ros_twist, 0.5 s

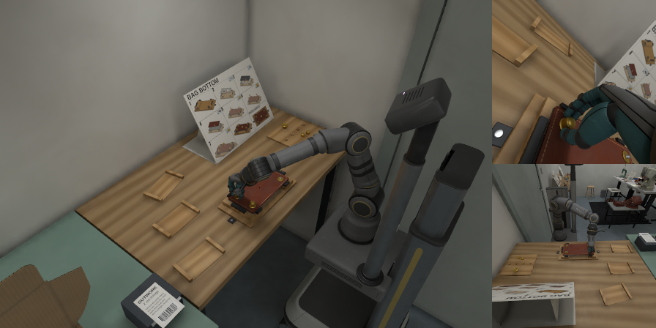R 424 273 55, -1 0 -100, 96 -28 -1, 17, tips 11 24 104, 21 51 104, 6 56 105. Base. Camera -179 1008 1006, 46 -60 -65, -79 -62 1

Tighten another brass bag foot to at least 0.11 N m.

twist: {linear: {x: 0.000, y: -0.001, z: 0.001}, angular: {x: 0.00, y: 0.00, z: 0.03}}
gripper: {position: 0.015}
thumb: {thumb_x: 0.002, thumb_y: 0.003, thumb_z: 0.001}
index: {index_x: -0.002, index_y: 0.000, index_z: 0.001}
middle: {middle_x: -0.001, middle_y: -0.005, middle_z: 0.000}
cmd_vel: {linear: {x: 0.000, y: 0.000}, angular: {z: 0.000}}
